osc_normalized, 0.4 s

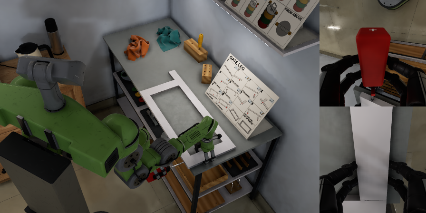R 556 -353 14, 1 -1 -100, -57 -82 0, 52, tips 19 -34 145, 18 34 146, -18 34 145, -18 -34 145. L 349 -192 14, -1 -41 -91, 54 77 -35, 34, tips 19 24 144, 18 -26 144, -18 -25 144, -18 26 145. Base. Camera -426 -636 1463, 60 33 -73, 48 -88 -1

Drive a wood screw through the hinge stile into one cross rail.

[0.000, -0.006, 0.000, 0.000, 0.000, 0.000, 0.40, 0.000, 0.000, 0.000, 0.000, 0.000, 0.000, 0.000, 0.000, 0.000, 0.000, 0.000, 0.000, 0.006, -0.006, 0.001, 0.000, 0.000, 0.000, 0.69, 0.000, 0.000, 0.000, 0.000, 0.000, 0.000, 0.000, 0.000, 0.000, 0.000, 0.000, 0.000, 0.000, 0.000, 0.000]
